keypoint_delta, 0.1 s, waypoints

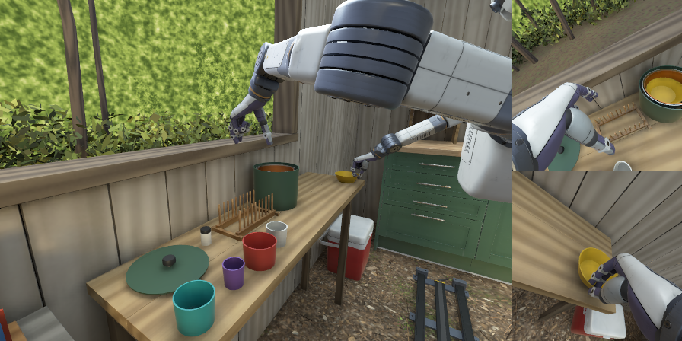R 523 321 1201, -10 99 10, -71 -15 69, 0, tips 15 40 125, 24 55 126, 7 55 126, -10 40 66, -22 39 60. L -9 77 704, 15 97 21, 82 0 -57, 96, tips 15 9 124, 23 -102 125, 6 -102 125, -10 -40 66, -21 -39 60. Base. Camera 362, 0 24 97, 100 0 0

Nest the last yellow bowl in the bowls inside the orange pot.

R500496501497499501503500495t502520491i498492497m499492495r500500497l501500498 L500500501497500502504500497t500500500i500500500m500500500l500500500 B500500500
